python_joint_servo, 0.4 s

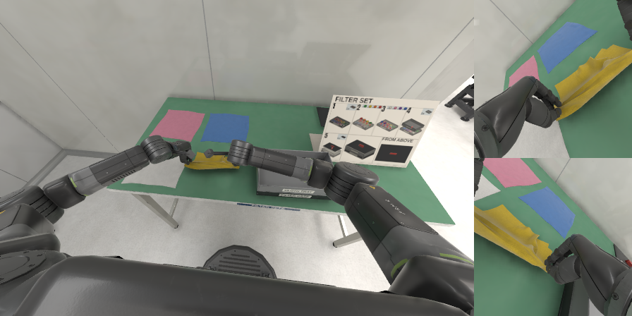R joints 60 10 -83 90 24 -79 75, 480 59 62, 1 0 -100, 99 10 1, 0, tips 16 38 123, 25 46 124, 5 37 120, -10 43 56, -22 42 51. L joints 37 57 -55 109 34 -59 48, 474 273 60, 2 0 -100, -100 7 -2, 0, tips 18 -33 123, 25 -47 124, 5 -40 122, -10 -43 56, -22 -42 51. Torso joints 365. Base. Head 6 52. Camera 69 10 630, 61 6 -79, 10 -99 0
right.servo_j([1.049, 0.176, -1.456, 1.565, 0.427, -1.386, 1.311])
right.gripper.move(0.000)
right.move_thumb(0.016, 0.038, 0.123)
right.move_index(0.025, 0.046, 0.124)
right.move_middle(0.005, 0.037, 0.120)
right.move_ring(-0.010, 0.043, 0.056)
right.move_little(-0.022, 0.042, 0.051)
left.servo_j([0.642, 0.998, -0.952, 1.899, 0.590, -1.025, 0.838])
left.gripper.move(0.000)
left.move_thumb(0.018, -0.033, 0.123)
left.move_index(0.025, -0.047, 0.124)
left.move_middle(0.005, -0.040, 0.122)
left.move_ring(-0.010, -0.043, 0.056)
left.move_little(-0.022, -0.042, 0.051)
torso.move(0.365)
base.move(0.000, 0.000, 0.000)
head.move(0.105, 0.906)

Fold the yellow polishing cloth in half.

right.servo_j([1.005, 0.183, -1.482, 1.593, 0.378, -1.389, 1.348])
right.move_thumb(0.018, 0.058, 0.114)
right.move_index(0.019, 0.034, 0.118)
right.move_middle(0.004, 0.034, 0.118)
left.servo_j([0.591, 1.020, -0.974, 1.926, 0.530, -0.989, 0.891])
left.move_thumb(0.018, -0.056, 0.114)
left.move_index(0.019, -0.033, 0.118)
left.move_middle(0.004, -0.034, 0.118)
left.move_little(-0.021, -0.041, 0.051)
head.move(0.107, 0.905)
